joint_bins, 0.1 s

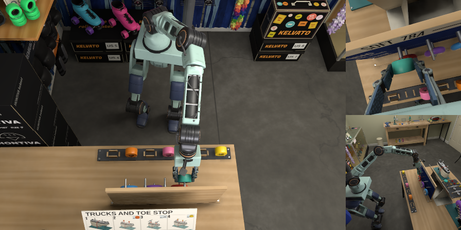R joints -39 55 -38 60 33 59 -7, 699 243 195, 26 5 -97, 20 -98 0, 55. Torso joints 358. Base. Camera 1047 203 1400, -46 -4 -89, -17 99 4

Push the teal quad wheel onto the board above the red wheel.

129 129 128 125 128 129 129 81 128 128 128 128
